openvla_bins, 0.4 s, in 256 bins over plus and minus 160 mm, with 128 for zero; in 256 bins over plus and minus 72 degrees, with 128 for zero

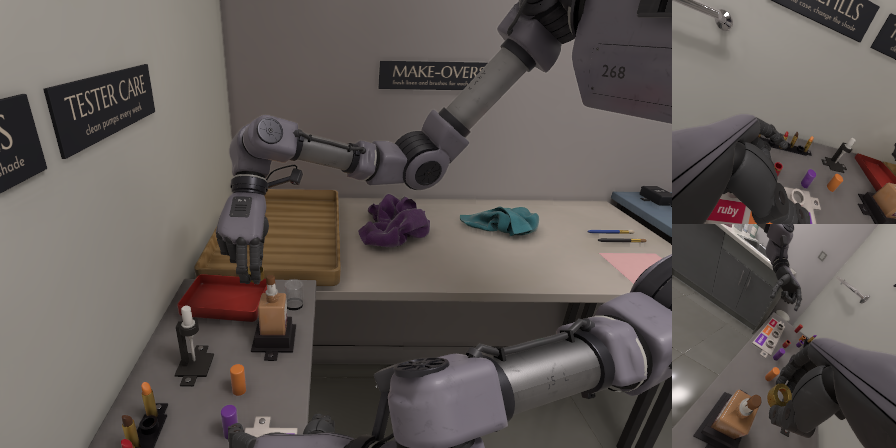R -145 84 772, -2 90 43, -6 43 -90, 23, tips 15 27 124, 22 66 125, 5 65 126, -12 43 56, -28 40 51. L -66 237 494, -24 18 95, 96 -10 26, 54, tips 15 0 124, 25 -93 126, 5 -43 74, -11 -40 66, -27 -38 59. Base. Camera 574, 2 -90 -43

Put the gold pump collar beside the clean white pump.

90 141 110 127 153 140 23 128 128 128 128 128 128 128 128 128 128 128 128 128 128 128 128 128 128 128 128 128 142 128 128 128 128 128 128 128 128 128 128 128 128 128 128 128 128 128 128
